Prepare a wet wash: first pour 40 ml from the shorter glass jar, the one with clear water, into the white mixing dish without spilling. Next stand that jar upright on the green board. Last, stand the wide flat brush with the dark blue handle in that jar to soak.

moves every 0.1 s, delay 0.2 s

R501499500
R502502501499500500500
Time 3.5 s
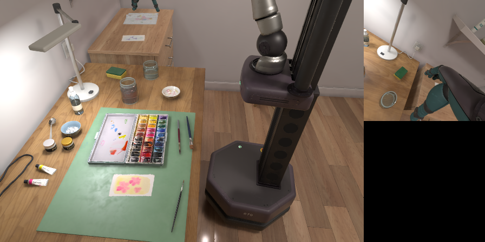C542 R458608566500600500403500523096t515488623i521606624m504606625r487607622l472604602e562540519

R503506502497501501500
R505514504494502502500
R507522506490503504500
R509531509486504505500
R511539513482505506500
R512546515480505507500
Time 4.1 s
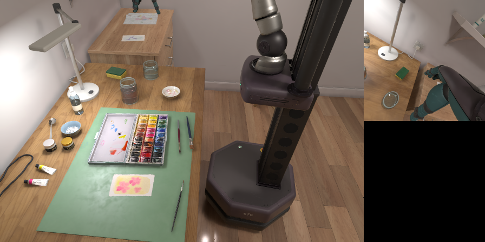C542 R459612567498600494403500524096t515488623i521606624m504606625r487607622l472604602e562541522

R512549516478506508500
R513550515478506508500
R513550515478506508500
R514550514478506508500
R513551514478506508500
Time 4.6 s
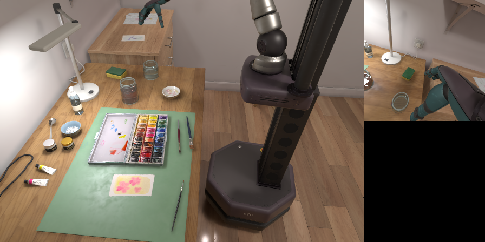C542 R463630572487594467405498532096t515488623i521606624m504606625r487607622l472604602e564548537

R511553510479506508500
R508557504481505507500
R503557495485504506500
R498552487490503504500
R495541484
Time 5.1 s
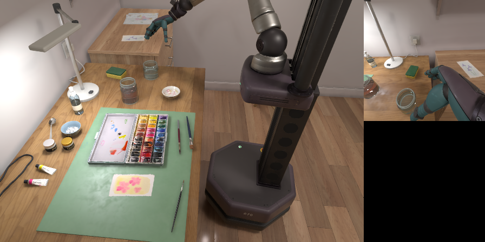C542 R467652576474577442408499540096t515488623i521606624m504606625r487607622l472604602e569565557

R495529485
R496517489500500500500
hold
hold
hold
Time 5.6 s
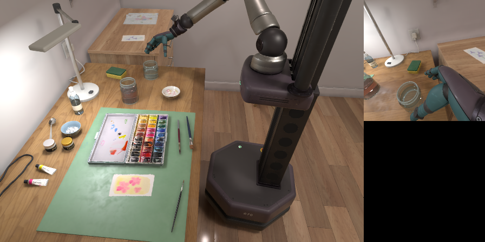C542 R466668571470571436410500543096t515488623i521606624m504606625r487607622l472604602e569578566

hold
hold
R501499499
hold
R502498498
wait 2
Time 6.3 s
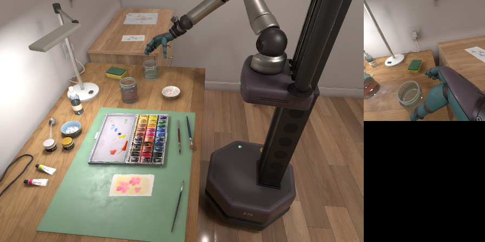C542 R465669570470571436409500542096t515488623i521606624m504606625r487607622l472604602e569578566

hold
R500500499
R499503496
R497508492
R494515485
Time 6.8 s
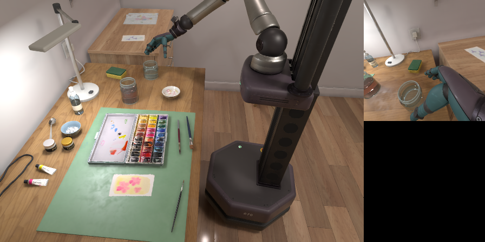C542 R466669570470571436409500542096t515488623i521606624m504606625r487607622l472604602e569578566

R491521479
R489525475
R489525474
R490522477
R492518481
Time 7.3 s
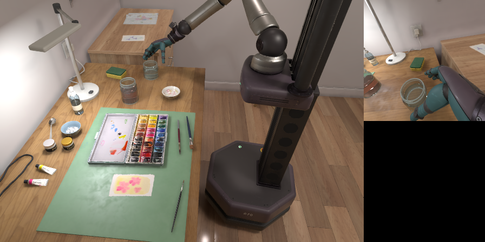C542 R463675564470571436409500542096t515488623i521606624m504606625r487607622l472604602e567583568

R494514486500500500500
R496511488
hold
R500503496
hold
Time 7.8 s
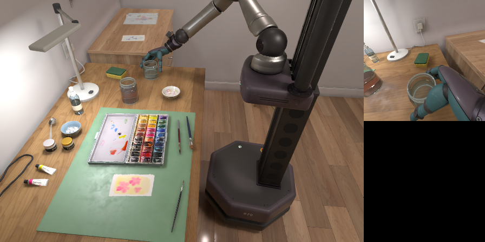C542 R459683557470571436409500542096t515488623i521606624m504606625r487607622l472604602e565589570

Rt500505501m500495500r500495500l500497502
hold
Rt500505501m500495500r500495500l500497502
Rt500506500m500495500r500495500l500496502
Rt500506500m500495500r500495500
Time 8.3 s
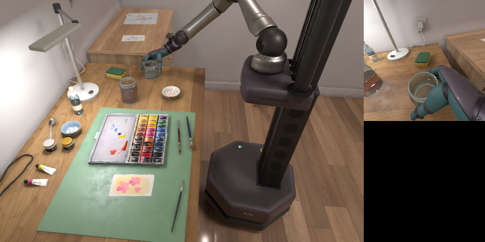C542 R459684556470571436409500542096t515492624i521606624m504602625r488602622l472602604e565590570

Rt500505500m500495500r500495500l500497501
Rt500505500m500495500r500495500
Rt500506500m500495500r500495500
Rt500506500m500501500r500495500l501490503
Rt500510501i500495502m500498500r500502500l500499501
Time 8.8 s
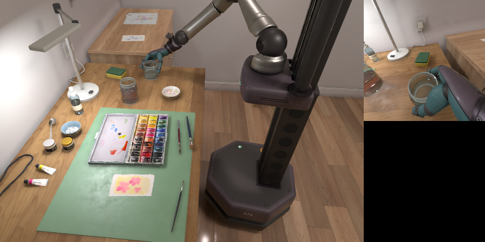C542 R459684556470571436409500542086t515500624i521606624m504596625r488595622l472597606e565590570

Rt501529499i499485504m500492500l500502500
Rt503546492i499477504m500486499r500501500
Rt503550489i500477504m500483499r500494500
Rt503550488i500479503m500481499r500493501l500499501
Rr500493501
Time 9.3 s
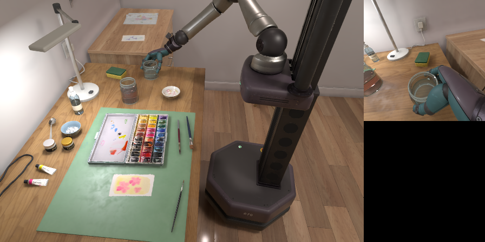C542 R459684556470571436409500542077t516505625i520599626m504595625r487595622l472596607e565590570

Rt503550487
hold
hold
hold
R500493499
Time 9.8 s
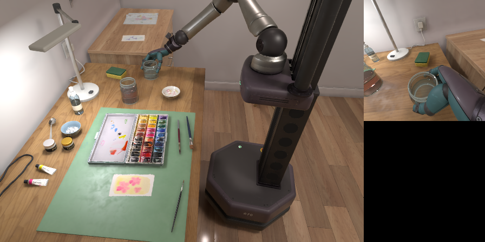C542 R459684556470571436409500542077t516505625i521598627m504595625r487594622l472595607e565590570

R501486498
R503474497
R507466496501500500500
R517464491503500499500
R528469485504499498500
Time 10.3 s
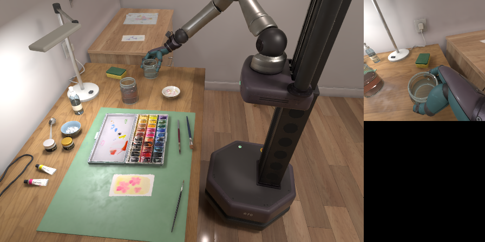C542 R459681556470571436409500542077t515505625i520598627m504595625r487594622l472595607e565587569

R541480478506499498500
R550489473507498497500
R555496470507499497500t502550487i500482502
R555497469508498496500
R554499469509498496500
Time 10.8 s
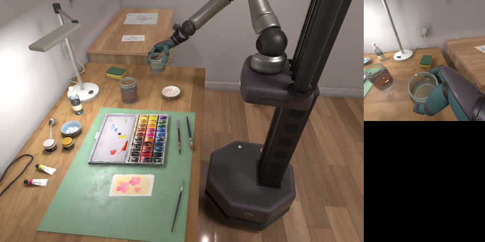C542 R471670550472575440409500542077t515505625i520598627m504595625r487594622l472595607e577574566

R549499469511498495500
R540502471513498494500
R528503474515499493500
R515504479516499493500
R506505482516500493500e484491493
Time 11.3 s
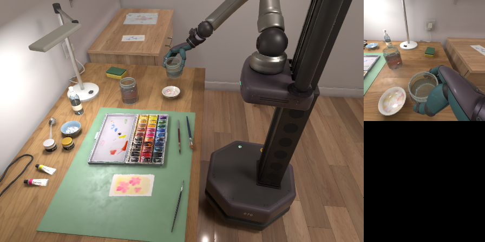C542 R492671537478584451408500540076t515506624i520597626m504596626r487594622l472595607e594569563

R500506485517500493500e475491493
R497506485517500493500e469491492
R496506487517499493500e464489489
R496505487516499493500
R497504490513500494500
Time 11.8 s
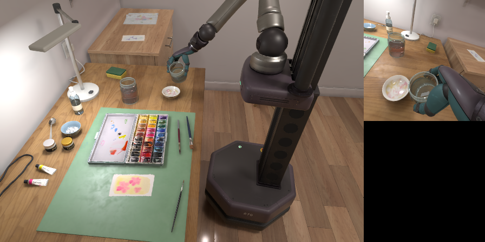C542 R496674531488595472408500540076t515506624i520597626m504596626r487594622l472595607e588565561

R497502492510500496500
hold
hold
hold
R501499500
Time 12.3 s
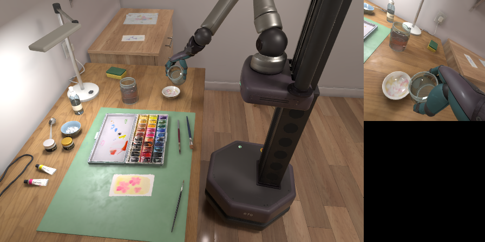C542 R494676527495599489408500539076t515506624i520597626m504596626r487594622l472595607e576562556

hold
Rt502549488i501484503m501480498
hold
hold
R501499500
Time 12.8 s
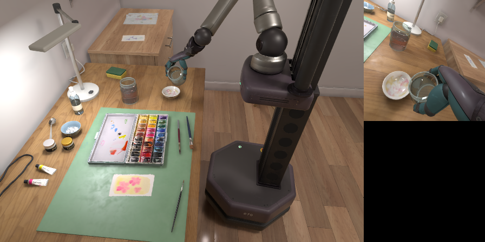C542 R494676527496599490408500539076t515506624i521598626m504595626r487594622l472595607e575562556

hold
hold
hold
hold
hold
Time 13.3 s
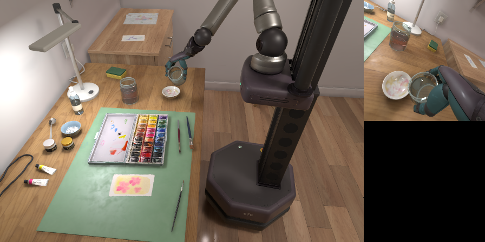C542 R494677527496599490408500539078t514505624i522600626m504595625r487594622l472595607e575562557

hold
hold
hold
hold
Rt504550488i499482503m500482499r501494500
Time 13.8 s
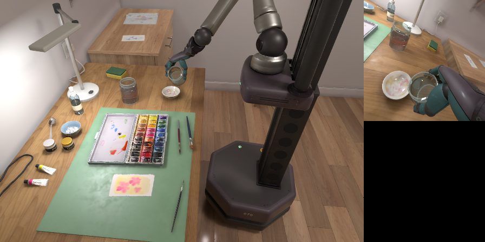C542 R494677527496599490408500539078t514505624i522600626m504595625r487594622l472595607e575562557

hold
hold
hold
hold
hold
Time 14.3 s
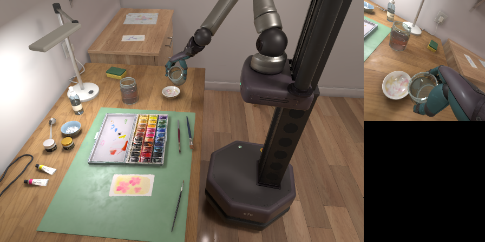C542 R494677527496599490408500539078t514504624i521600626m504595626r488594622l472595607e575562557

hold
hold
Rt505551488i499483503
R501501499502500499500
R500507497506501496500
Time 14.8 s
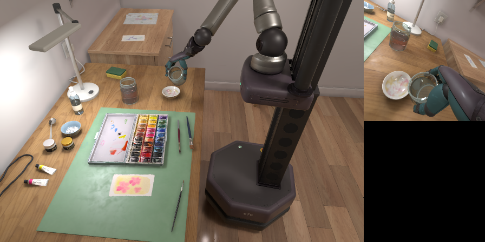C542 R494677527496599490408500539078t514504624i521600626m504595626r488594622l472595607e575562557

R500510496511501494500
R499508495514501493500e466500488
R500504497513501494500e472498488
R500500498509500496500e482498491
R501499499505500498500
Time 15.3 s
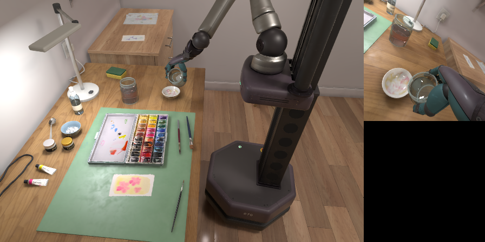C542 R494680527501600499409501540078t516504624i521600626m504594626r488593622l472595607e568562554

R501498499503500499500
hold
R501498499502500500500
hold
R500499499502500499500
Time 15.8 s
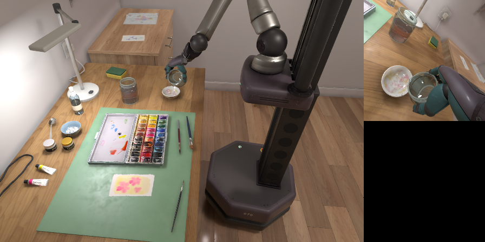C542 R494680527505600508409501541078t516504624i521600626m504594626r488593622l472595607e563561552

R500499500502500499500
R500499500502500499500
R501498500502500500500
R501498499502500500500
R501498499502500499500
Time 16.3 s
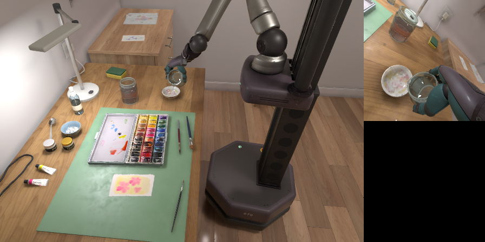C542 R494680527506599510409501541078t516504624i521600626m504594626r488593622l472595607e561561551

R500498499502500499500
R500498499502500499500
R500498498502500499500
R500498498502500499500
R500498498502500499500i500484503r500494501
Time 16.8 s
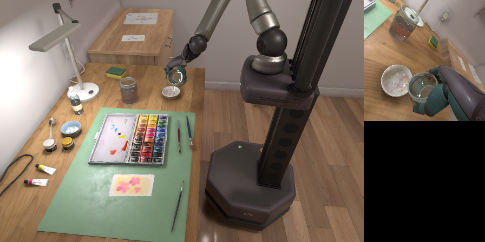C542 R494680527507599512409501541078t516504624i521600626m504594626r488593622l472595607e560561550

R500498498502500500500
R500498498502500500500
R501498499502500499500
R501498499503500499500
R500498499r500495500
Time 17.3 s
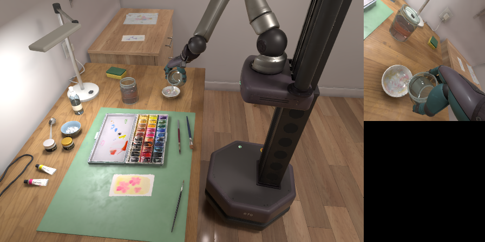C542 R494680526508599515409501541078t516504624i521600626m504594626r488593622l472595607e558560549

R500498498502500499500
R500498498502500499500
R500498498503500499500
R500498498
R500498498503500499500
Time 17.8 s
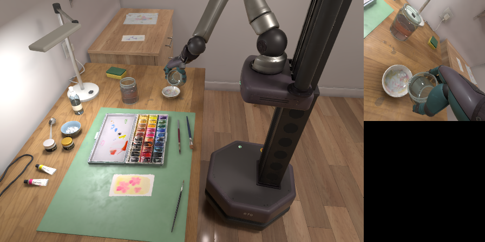C542 R494679526509598518409501541078t516504624i521600626m504594626r487593622l472595607e556560547

hold
R501498499503500499500
R501497499499500500500
R501494501491500504500
R502492503483500507500
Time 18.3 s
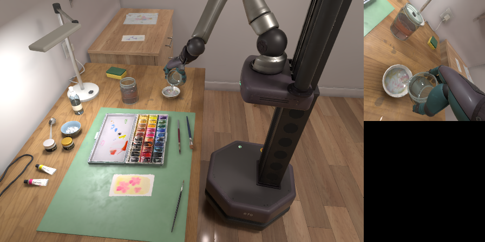C542 R494679525511597521409501541078t516504624i521600626m504594626r487593622l472595607e554560546

R503492505479500509500t502551488
R503493504481500508500e541505522
R502495503487500506500e530507518
R502497504491500504500e522506513
R503498505493500504500e518505510
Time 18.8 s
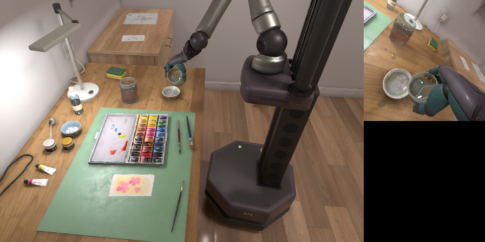C542 R494677526502600502409501541078t515504624i521600626m504594626r487593622l472595607e566559551

R504498506493500503500
R504498505494500503500
R503498503496500502500
hold
hold
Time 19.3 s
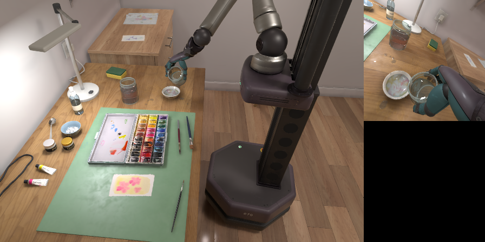C542 R495677527497599490409501541078t515504624i521600626m504594626r487593622l472595607e574561556

R501498500
R501498500500500500500
hold
hold
hold
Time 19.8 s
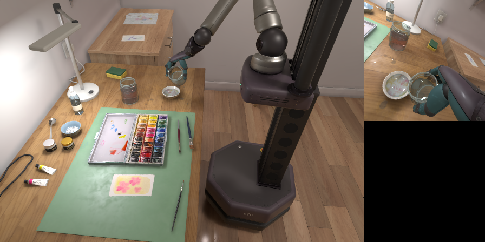C542 R495677527496599488409501541078t515504624i521600626m504594626r487593622l472595607e576562557

hold
hold
hold
hold
hold
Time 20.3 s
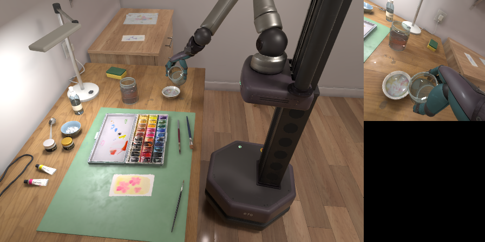C542 R495677528496599488409501541078t515504624i521600626m504594626r487593622l472595607e576562557

hold
hold
hold
hold
hold
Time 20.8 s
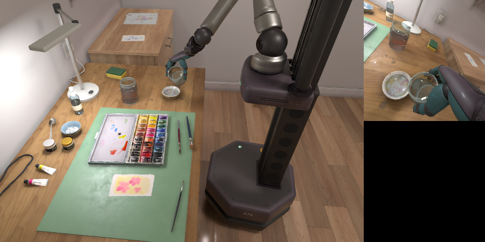C542 R495677527496599488409501541078t515504624i521600626m504594626r487593622l472595607e576562557

hold
Rt504552488i499485503m499483499r501494500
hold
hold
hold
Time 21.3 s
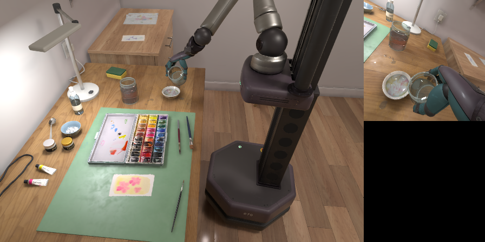C542 R495677527496599488409501541078t515504624i521600626m504595626r487593622l472595607e576562557

hold
hold
hold
hold
hold
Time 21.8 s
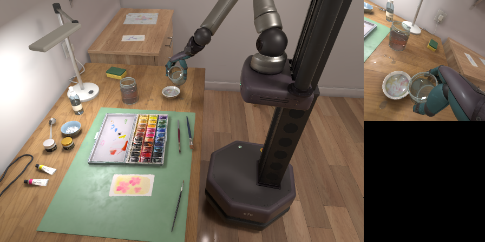C542 R495677527496599488409501541078t515505625i520600626m503595626r487593622l472595607e576562557

hold
hold
hold
hold
hold
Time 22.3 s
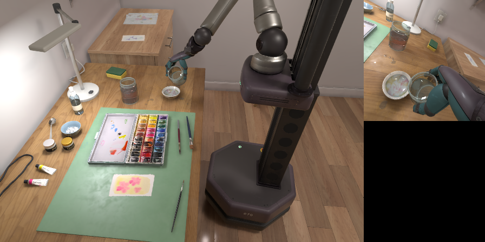C542 R495677527496599488409501541078t515505625i520600626m503595626r487593622l472595607e576562557

hold
hold
hold
hold
hold
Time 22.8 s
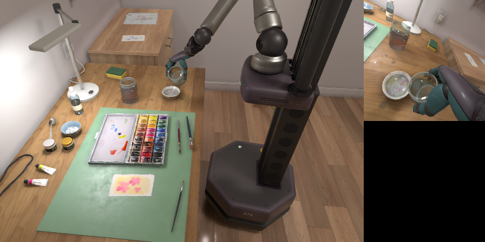C542 R495677527496599488409501541078t515505625i520600626m503595626r487593622l472595607e576562557

hold
hold
hold
Rt503551488m501482499r500493501
hold
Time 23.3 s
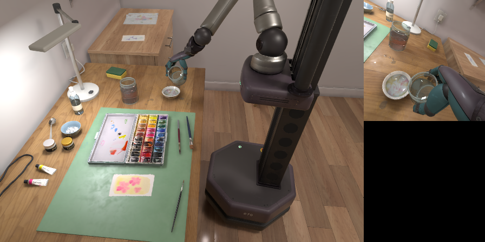C542 R495677527496599488409501541078t515505625i520600626m503595626r487593622l472595607e576562557

hold
Rr501495500
hold
hold
hold
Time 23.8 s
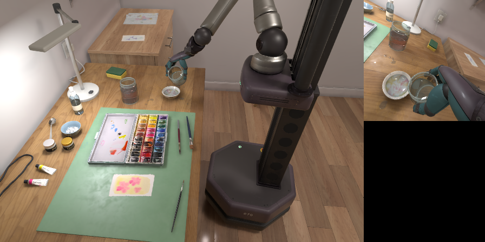C542 R495677527496599488409501541078t515504624i520600626m504595626r487593622l472595607e576562557

hold
hold
hold
hold
hold
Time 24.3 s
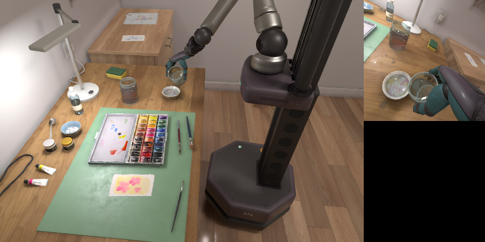C542 R495677527496599488409501541078t515505624i521600626m504595626r487594622l472595607e576562557

hold
hold
hold
hold
hold
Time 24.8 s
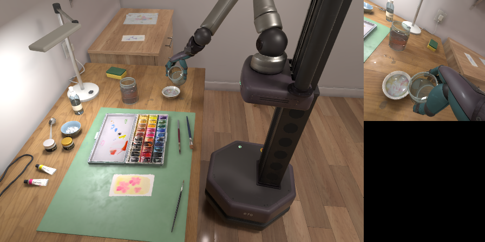C542 R495677527496599488409501541078t515505624i521600626m504595626r487594622l472595607e576562557

hold
hold
hold
hold
hold
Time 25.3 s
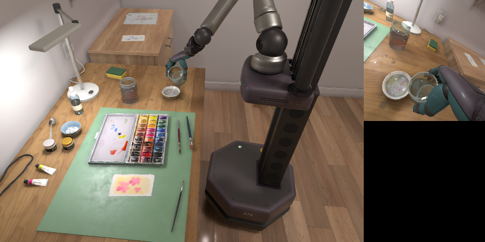C542 R495677527496599488409501541078t515505624i521600626m504595626r487594622l472595607e576562557

hold
hold
hold
hold
hold
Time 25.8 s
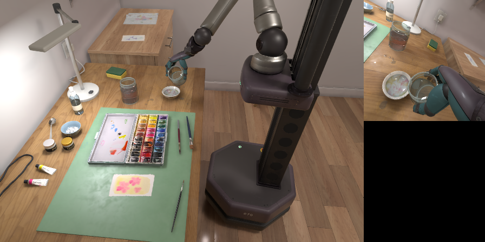C542 R495677527496599488409501541078t515505624i521600626m504595626r487594622l472595607e576562557

Ri500484503r500494501
hold
hold
hold
hold
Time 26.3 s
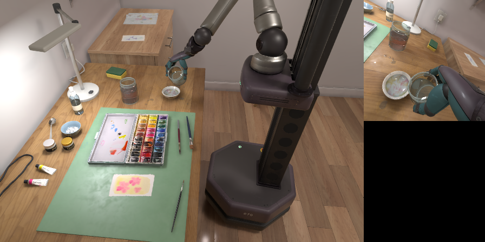C542 R495677527496599488409501541078t515504624i521600626m504595626r487594622l472595607e576562557

hold
hold
hold
hold
hold
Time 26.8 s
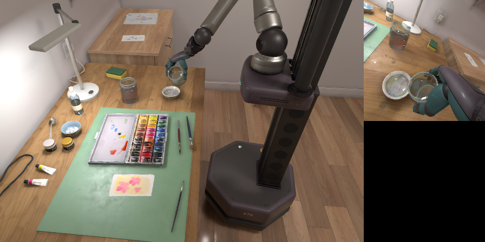C542 R495677527496599488409501541078t515504624i521600626m504595626r487594622l472595607e576562557

hold
hold
hold
hold
hold
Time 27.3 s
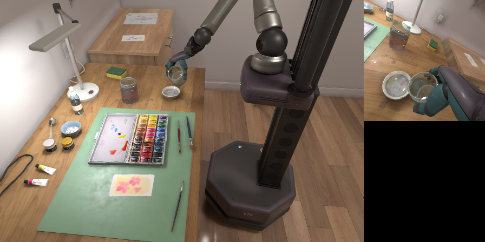C542 R495677527496599488409501541078t515504624i521600626m504595626r487594622l472595607e576562557

hold
hold
hold
hold
hold
